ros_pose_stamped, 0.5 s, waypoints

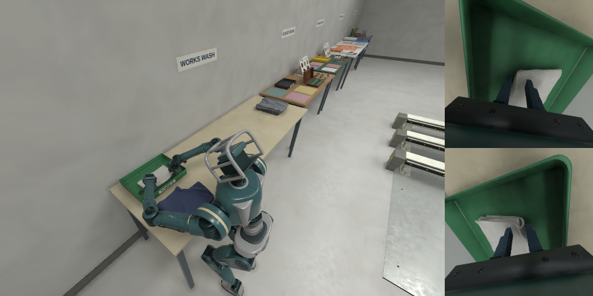R 660 -71 38, 46 2 -89, -88 8 -46, 28. L 680 129 38, 45 -11 -89, 89 -8 46, 28. Base. Camera -255 562 1110, 44 -65 -62, -84 -55 -2
right_pose: {position: {x: 0.6598, y: -0.0714, z: 0.0382}, orientation: {x: -0.659, y: 0.713, z: -0.155, w: 0.183}}
right_gripper: {position: 0.0278}
left_pose: {position: {x: 0.6795, y: 0.1293, z: 0.0375}, orientation: {x: 0.722, y: 0.650, z: 0.134, w: 0.196}}
left_gripper: {position: 0.0277}
base: {forward: 0.0000, left: 0.0000, turn_left: 0.000}

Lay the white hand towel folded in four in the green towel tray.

right_pose: {position: {x: 0.6375, y: -0.0785, z: 0.1237}, orientation: {x: -0.667, y: 0.720, z: -0.119, w: 0.153}}
right_gripper: {position: 0.0378}
left_pose: {position: {x: 0.6566, y: 0.1399, z: 0.1225}, orientation: {x: 0.729, y: 0.657, z: 0.103, w: 0.161}}
left_gripper: {position: 0.0378}
base: {forward: 0.0001, left: 0.0000, turn_left: 0.000}
